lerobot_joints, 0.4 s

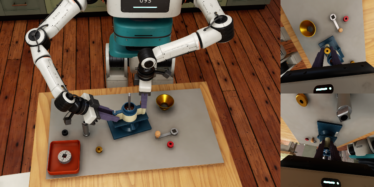R joints 63 44 -81 73 -55 72 -94, 464 -133 106, -23 72 -66, -95 -30 0, 22. L joints 97 10 -108 92 -83 73 166, 425 -7 149, 0 0 -100, 100 -8 0, 26. Torso joints 386. Base. Camera 1342 -95 1254, -66 5 -75, 4 100 3
{"right_j1.pos": 63.1, "right_j2.pos": 44.3, "right_j3.pos": -80.6, "right_j4.pos": 73.4, "right_j5.pos": -55.0, "right_j6.pos": 71.6, "right_j7.pos": -93.5, "right_grip.pos": 18, "left_j1.pos": 97.1, "left_j2.pos": 9.6, "left_j3.pos": -107.9, "left_j4.pos": 92.1, "left_j5.pos": -83.3, "left_j6.pos": 72.9, "left_j7.pos": 165.9, "left_grip.pos": 21, "t1.pos": 386.4, "forward.pos": 0.0, "left.pos": 0.0, "turn_left.pos": 0.0}

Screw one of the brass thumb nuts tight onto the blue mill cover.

{"right_j1.pos": 63.1, "right_j2.pos": 44.4, "right_j3.pos": -80.5, "right_j4.pos": 73.5, "right_j5.pos": -55.1, "right_j6.pos": 71.6, "right_j7.pos": -93.6, "right_grip.pos": 0, "left_j1.pos": 96.1, "left_j2.pos": 9.8, "left_j3.pos": -106.7, "left_j4.pos": 91.8, "left_j5.pos": -84.2, "left_j6.pos": 74.1, "left_j7.pos": 137.2, "left_grip.pos": 0, "t1.pos": 386.4, "forward.pos": 0.0, "left.pos": 0.0, "turn_left.pos": 0.0}
